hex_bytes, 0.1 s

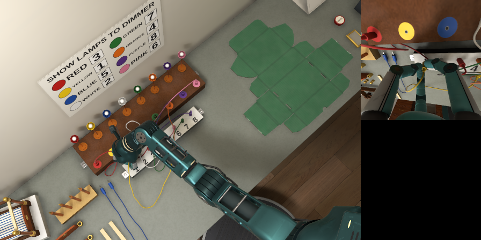R -195 1363 262, -6 98 -19, 99 8 9, 4, tips 0 -4 150, 15 9 152, -7 4 151. Base. Camera 2211, 0 96 30, 100 0 0

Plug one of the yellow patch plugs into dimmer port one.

7F780880F800800800E44800800800800800800800800800800800800
